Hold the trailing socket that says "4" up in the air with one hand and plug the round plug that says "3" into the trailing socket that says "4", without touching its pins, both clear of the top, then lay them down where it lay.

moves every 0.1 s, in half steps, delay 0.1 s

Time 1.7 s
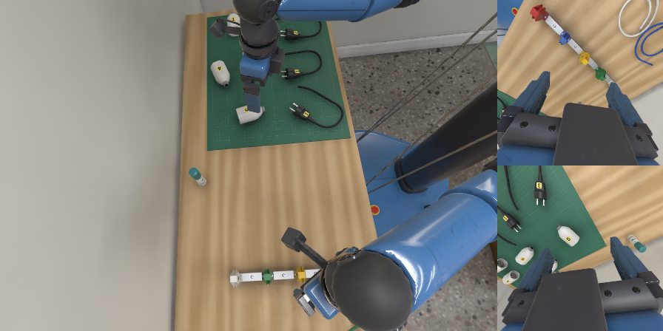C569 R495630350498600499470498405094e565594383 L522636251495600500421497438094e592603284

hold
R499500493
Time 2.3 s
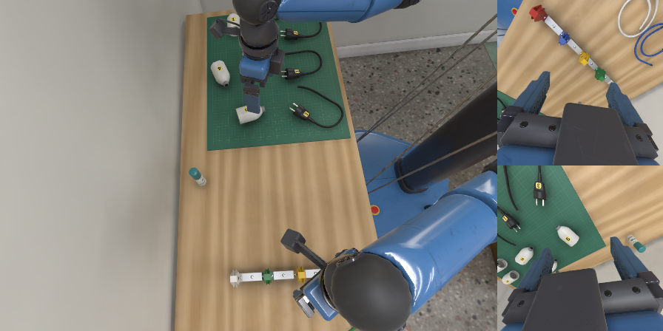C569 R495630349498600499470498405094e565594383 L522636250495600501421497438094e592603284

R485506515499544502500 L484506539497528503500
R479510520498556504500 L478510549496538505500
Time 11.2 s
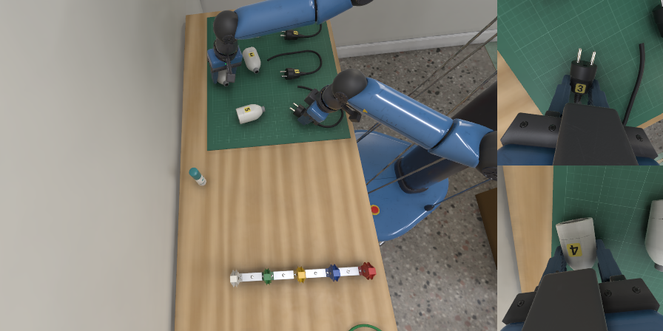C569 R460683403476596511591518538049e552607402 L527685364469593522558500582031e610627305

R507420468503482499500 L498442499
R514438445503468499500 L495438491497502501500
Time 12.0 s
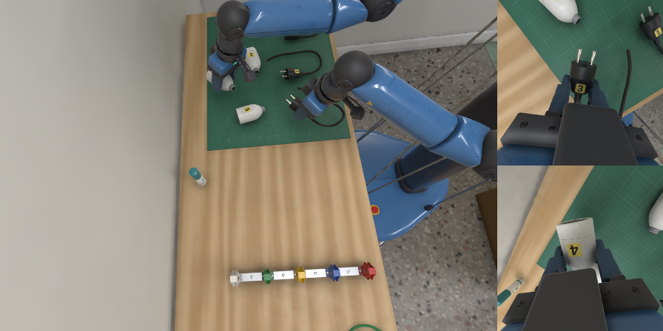C569 R467663379474596504561513578049e560612394 L521663353469593520568507573031e608627304

R536492428504454500500 L480484433488522504500
R538494429506454500500 L482486432488522504500
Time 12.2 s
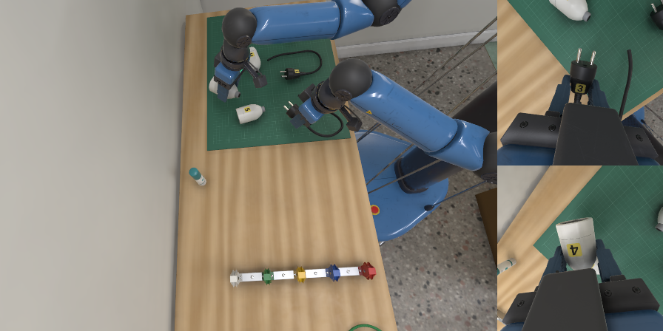C569 R471662371473596502546511588049e563614392 L519661346469593519573510568031e608627303

R540494430506452500500 L483488430490522504500
R543496433504452500500 L486490429490524504500
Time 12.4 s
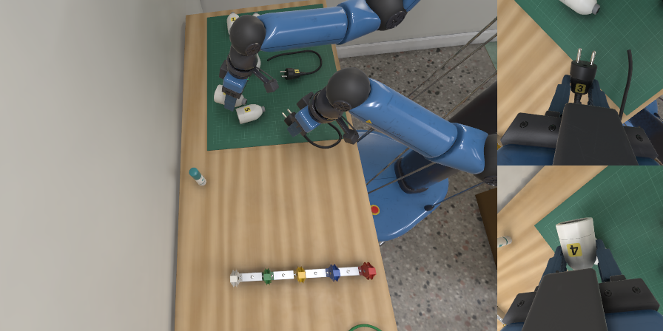C569 R475661363473596499529509595049e566615390 L517660339470594517579514560031e607627302

R544496436506452502500 L488490430488524504500
R545496437506454502500 L490490429488522504500
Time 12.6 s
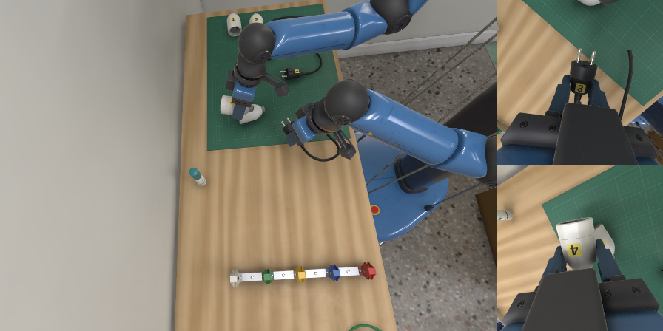C569 R480661356473596496511507599049e568616388 L515659331470594517584517552031e607627301

R547496437506454502500 L493492428490522504500
R548496440506452502500 L497492429490524503500
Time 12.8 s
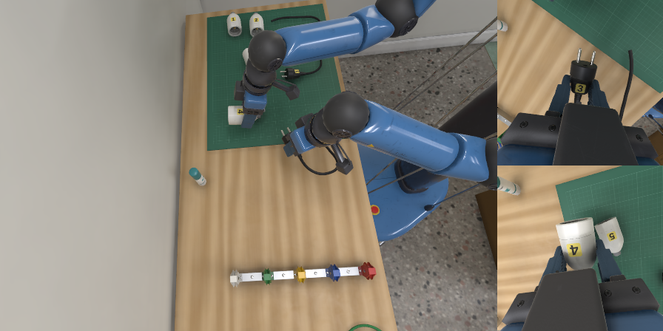C569 R485661349473596494493505600049e572617387 L514658323470594515588521544031e607627300

R550496442506452502500 L499492428490526503500
R551496445506452502500 L501492429490526504500
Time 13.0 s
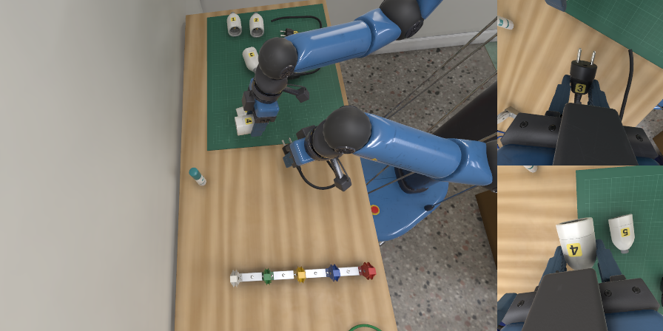C569 R490660342473596491475502597049e574618386 L514657315471594515591523535031e607627299

R554496447506452502500 L505494429490524504500
R555496449505454504500 L508494428490524504500
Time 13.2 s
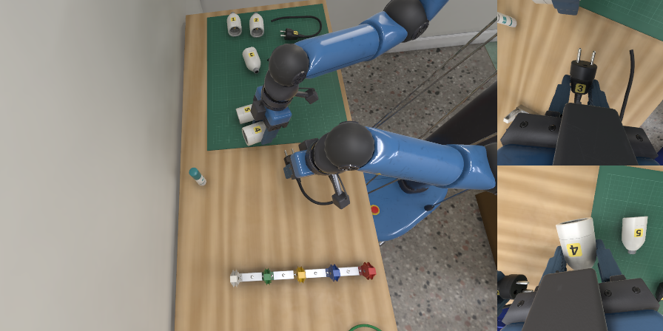C569 R496660336474596488457500590049e577619385 L514656307470594515594525524031e607627298

R557494450505454504500 L510492428490526504500
R558494453505452504500 L515492431488528504500
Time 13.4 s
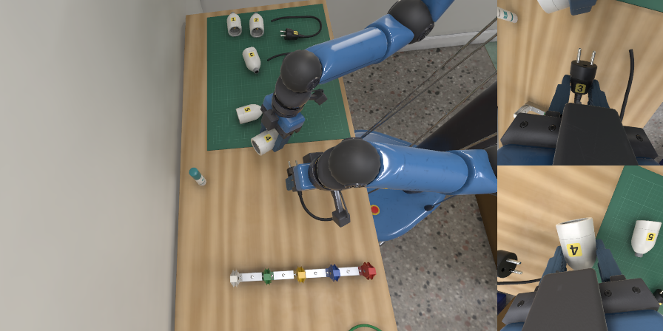C569 R502659331475596486442497581049e580620384 L515655299470594514595528515031e607627297

R559494457504452506500 L519492432488528504500
R560496460504454506500 L522492436490528504500
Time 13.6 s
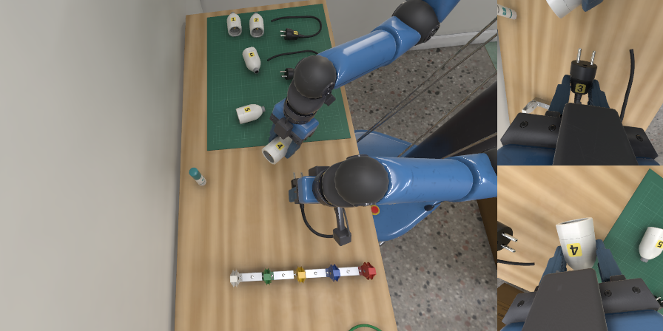C569 R508659325476596483428494569049e583621384 L516655291470595513595530503031e608627296

R562494460505454504500 L523492444490528504500
R560494464505454504500 L522496472490520503500
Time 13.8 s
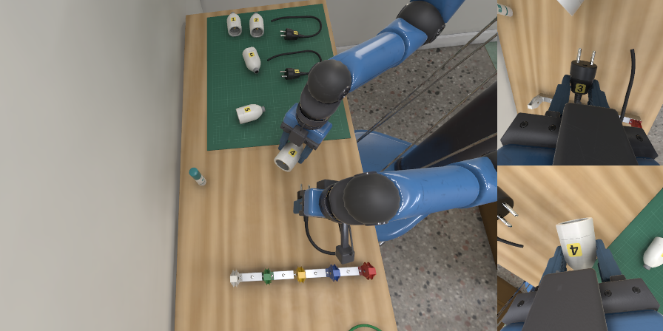C569 R515658321477595481417491555049e586622384 L519654284470595513595531492031e609627295

R556494469502458505500 L519498501493514501500
R547494476500466504500 L515500521
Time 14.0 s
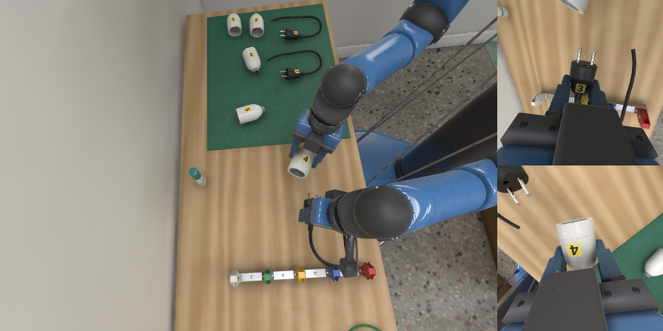C569 R521658317479595479409489540049e588623384 L521653280470595512593532483031e610627295

R535496482501474503500 L510500528
R521498491502486501500 L506500518
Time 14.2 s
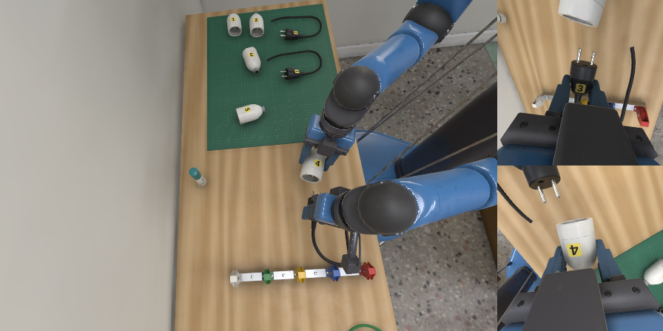C569 R527657314480595476405487527049e591623385 L523654282470595511593532479031e612627296

L501500507
R500500500500498500500
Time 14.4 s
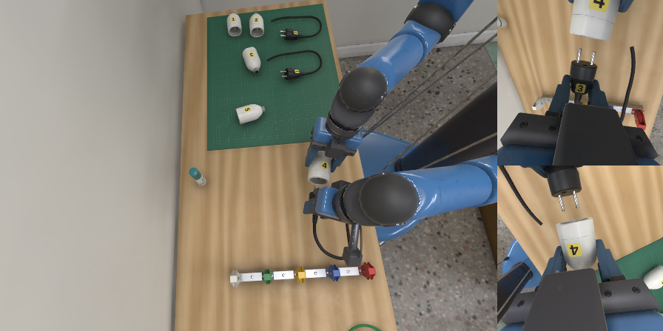C569 R529657313481595476403486521049e591623384 L524653285470595511593532479031e613627296

R498500499
hold
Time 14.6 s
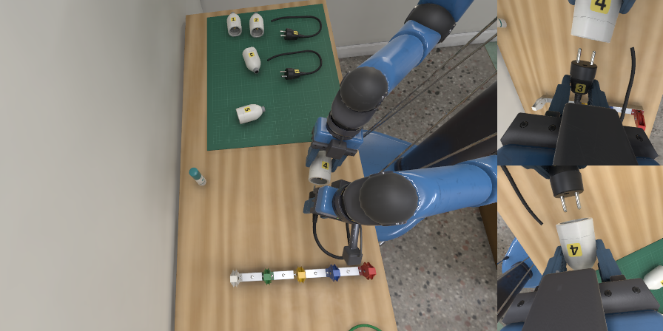C569 R530657313481595476403486520049e591623385 L524654285470595511593532479031e613627296

hold
hold
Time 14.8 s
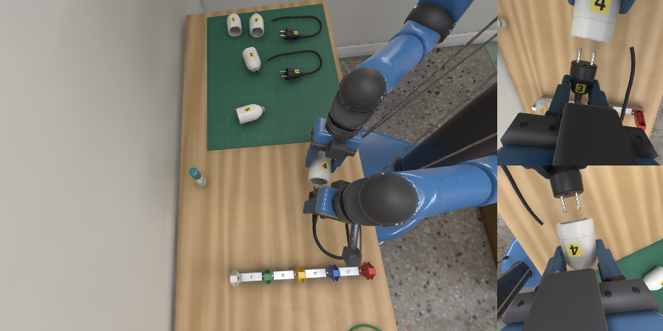C569 R529657313482595476403486520049e591623384 L524654285470595511593532479031e613627296

R502498501
R502498501
R502498501
hold
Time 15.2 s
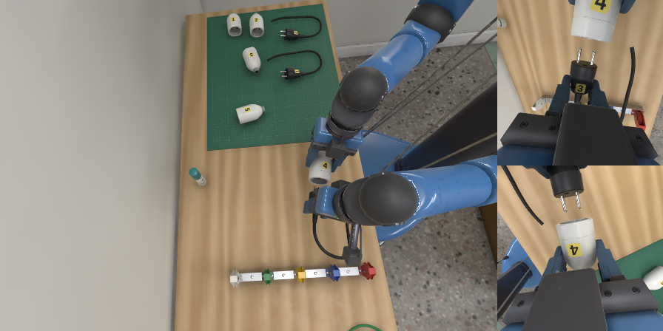C569 R530657313481595476403486520049e591623385 L524654285470595511593532479031e613627296

hold
L503500510
L504502517499500502500
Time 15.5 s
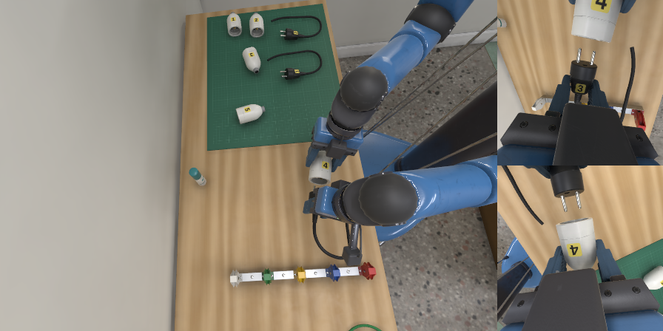C569 R530657313481595476403486520049e591623385 L524654285470595511593532479031e613627296

L504502521
L506502522
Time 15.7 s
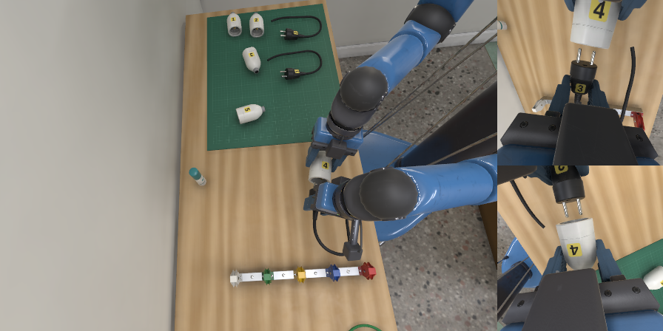C569 R530657313481595476403486520049e591623385 L524654287469595511592532479031e614628297

L505500519
L503500519502502501500
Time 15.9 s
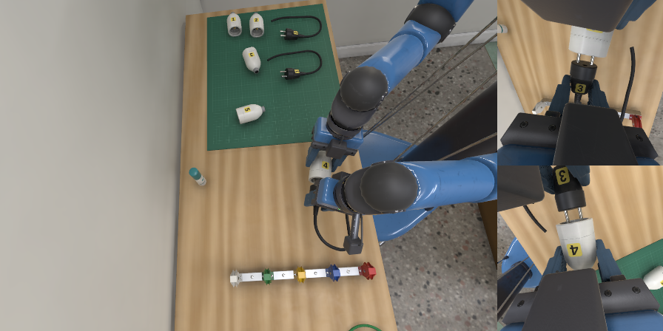C569 R530657313481595476403486520049e591623385 L525654289469595511592532479031e616628297

L503500519
L504500517
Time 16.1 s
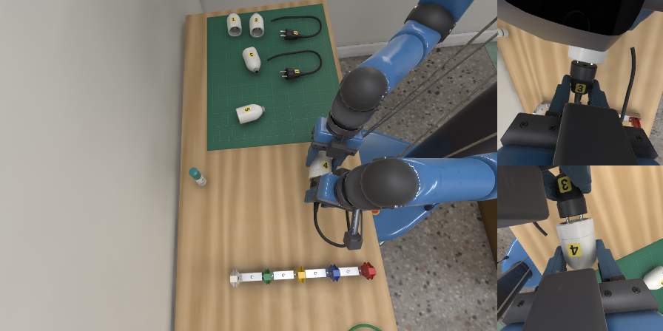C569 R530657313481595476403486520049e591623385 L525654291469594512592533479031e616628297

L505500515
L503500514
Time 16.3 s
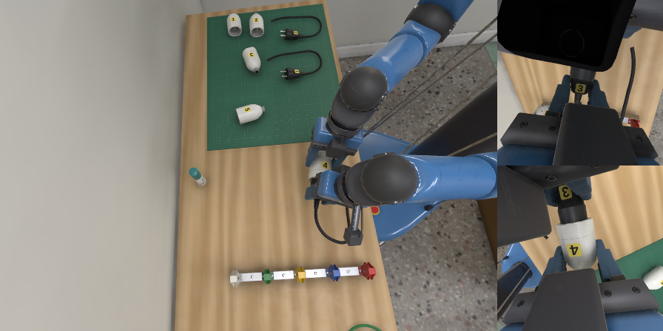C569 R530657313481595476403486520049e591623385 L525655293469594512592533479031e617628298

L502500512
hold
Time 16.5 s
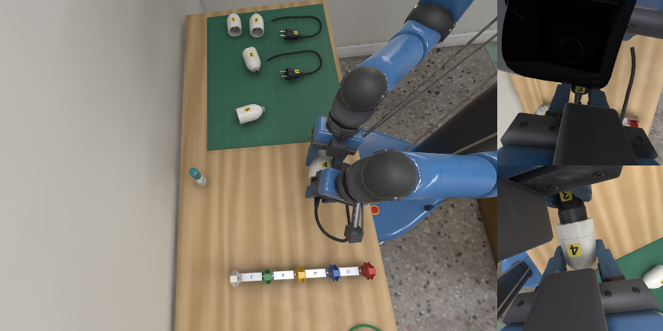C569 R530657314482595476403486520049e591623385 L526655294469594511592533479031e618628298

R500498494497500501500
hold
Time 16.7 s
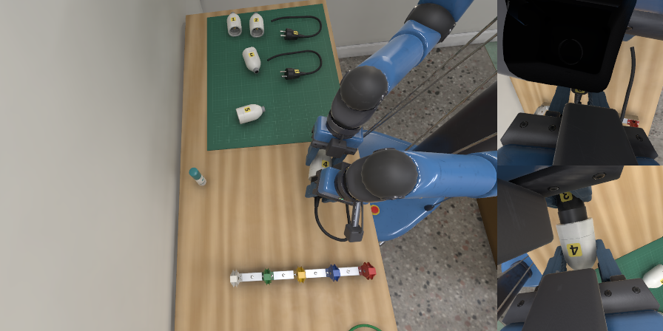C569 R530657314481595476403486520049e591623385 L525655294469594511592533479031e618628298

L501498507
R498496488 L502500512
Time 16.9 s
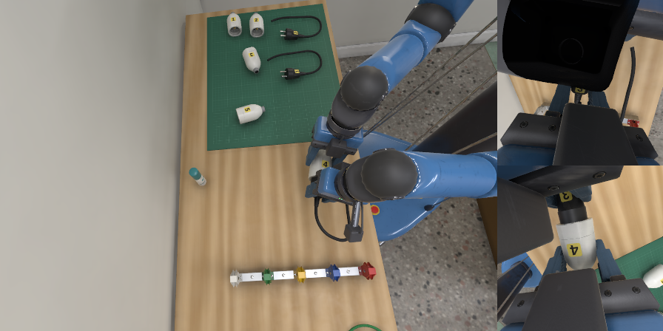C569 R530657314481595476403486521049e592624385 L525655294469594511592533479031e618628298

R498496484 L504500517
R497498481 L504500517
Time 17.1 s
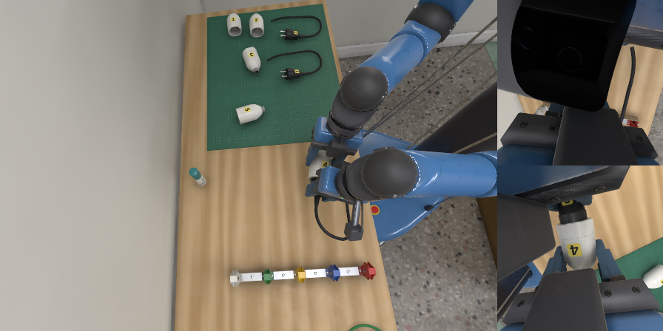C569 R530657313481595476403486521049e591623385 L526655295469594511592533479031e618628298

R498496480 L503500519
R496496477 L504500521
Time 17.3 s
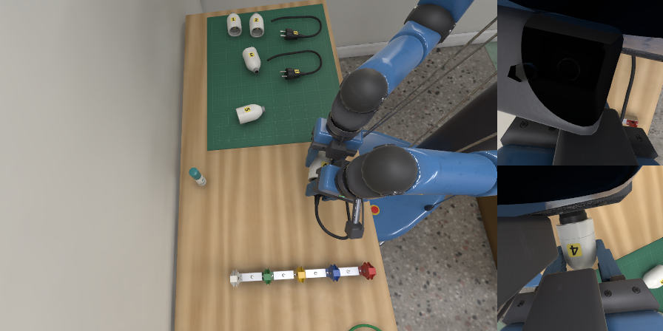C569 R529657313481596477403486521049e591623384 L526655295469595509592533479031e618628298

R497494475 L505500524
R496494477 L505500524
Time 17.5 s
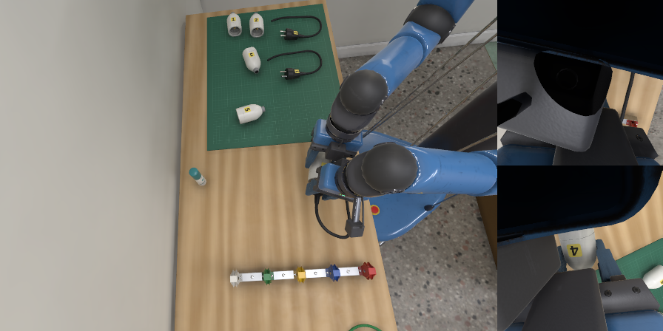C569 R529657312482596478403486521049e591623383 L526655295469595509592533479031e618628298

R497494475 L505500524507502499500
L505500524
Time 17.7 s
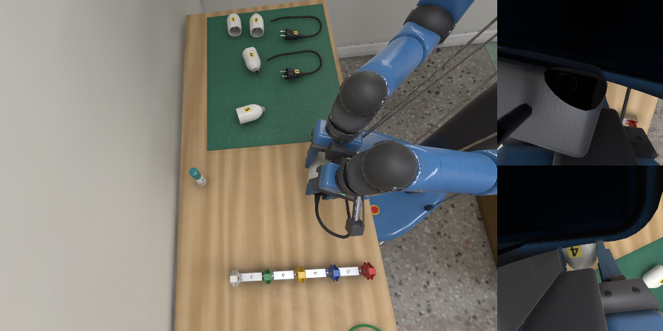C569 R529657312482596479403486520049e590623383 L526655296468595508592532479031e619628298

hold
hold
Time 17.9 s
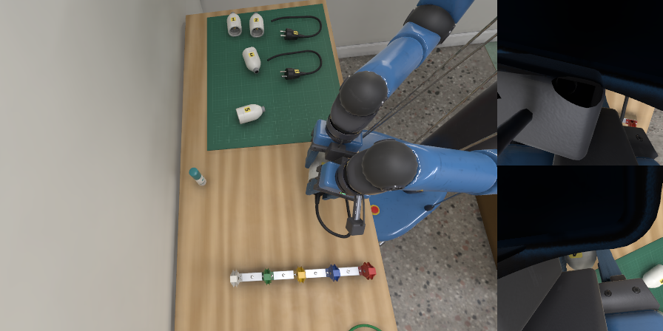C569 R529657312482596479403486521049e590623383 L526655296468595507592532479031e619628298

R498494480 L503500519
R499494487 L502500512
R501494492 L500500506
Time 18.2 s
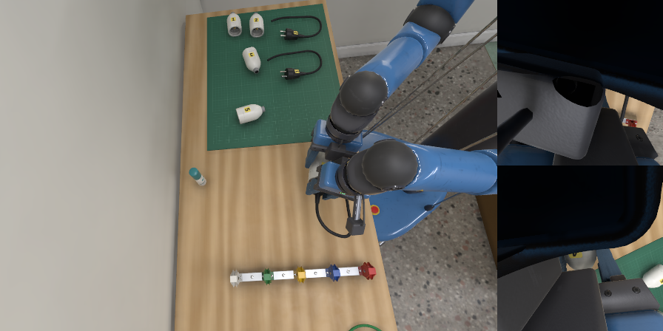C569 R529657312482596479403486521049e590623383 L526655296468595508592532479031e619628298

R501496498 L500500500
R502498501 L499502497
